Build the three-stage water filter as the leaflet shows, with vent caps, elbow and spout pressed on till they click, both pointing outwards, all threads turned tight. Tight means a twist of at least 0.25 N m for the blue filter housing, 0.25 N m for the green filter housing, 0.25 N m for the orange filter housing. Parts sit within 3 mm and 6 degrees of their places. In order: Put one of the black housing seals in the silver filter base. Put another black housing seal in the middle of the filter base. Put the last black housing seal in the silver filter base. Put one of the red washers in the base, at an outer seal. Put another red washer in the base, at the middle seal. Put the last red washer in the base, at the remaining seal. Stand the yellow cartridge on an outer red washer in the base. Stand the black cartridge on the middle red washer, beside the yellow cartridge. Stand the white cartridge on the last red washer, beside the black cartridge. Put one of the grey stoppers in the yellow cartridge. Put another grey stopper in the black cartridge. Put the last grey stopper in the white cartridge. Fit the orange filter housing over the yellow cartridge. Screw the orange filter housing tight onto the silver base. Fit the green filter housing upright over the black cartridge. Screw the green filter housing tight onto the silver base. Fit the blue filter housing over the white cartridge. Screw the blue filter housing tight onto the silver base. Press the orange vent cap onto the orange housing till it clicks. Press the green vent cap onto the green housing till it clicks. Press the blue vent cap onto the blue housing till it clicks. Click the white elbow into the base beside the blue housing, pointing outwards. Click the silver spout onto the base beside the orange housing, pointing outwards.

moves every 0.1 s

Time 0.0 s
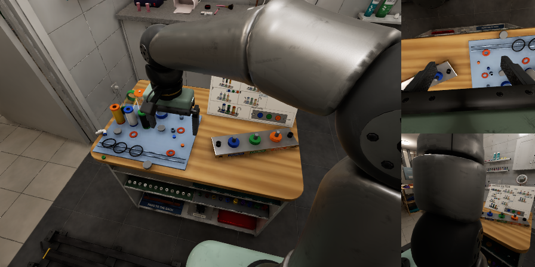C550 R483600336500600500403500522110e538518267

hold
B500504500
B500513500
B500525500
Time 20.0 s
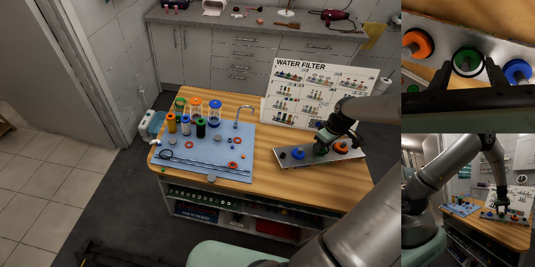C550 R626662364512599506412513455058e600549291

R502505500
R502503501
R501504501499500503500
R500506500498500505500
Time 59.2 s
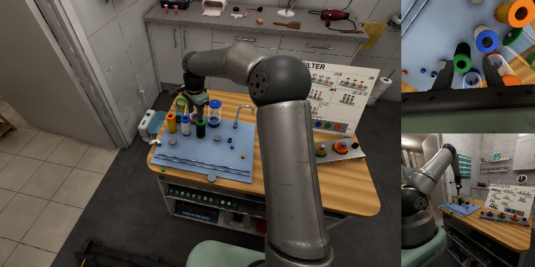C550 R494641391500600500437500578048e534550317

R449498515
R453503514500501500500
R458512512501502500500
R471514508
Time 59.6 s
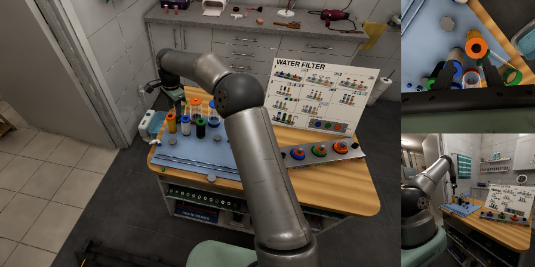C550 R473643397500600500439500579048e519563323

R488507503
R498501501
hold
hold
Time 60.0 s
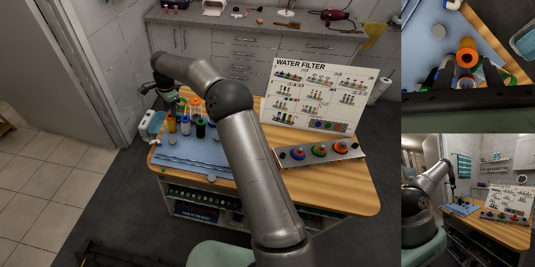C550 R469644398500600500439500580048e517566324

R500512499500500500510
R500523498e503507505
R499524499
R500517500
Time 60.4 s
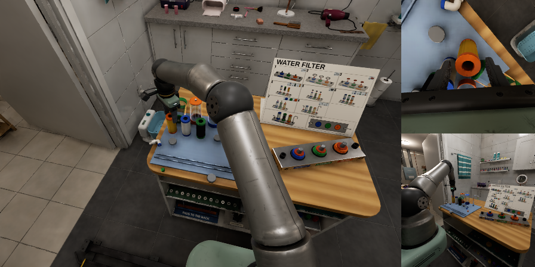C550 R469652398500600500440500580058e517568325

R499509500
R500503500
hold
hold
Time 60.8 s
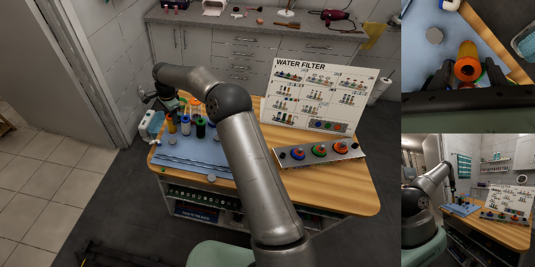C550 R469654398500600500439500580058e517569326

R500500500500500500475
hold
hold
hold
R500496500
